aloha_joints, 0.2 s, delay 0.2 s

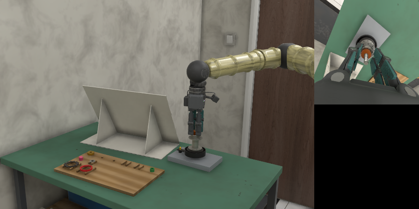R joints 135 92 39 127 -94 -86 49, 505 -492 143, 0 0 -100, 23 97 0, 35. Torso joints 693. Base. Camera 602 861 614, 4 -96 -27, -100 -4 0
[2.363, 1.605, 0.688, 2.216, -1.645, -1.508, 0.859, 0.31, 0.693, 0.000, 0.000, 0.000]

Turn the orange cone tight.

[2.361, 1.608, 0.691, 2.218, -1.650, -1.510, 0.050, 0.31, 0.693, 0.000, 0.000, 0.000]
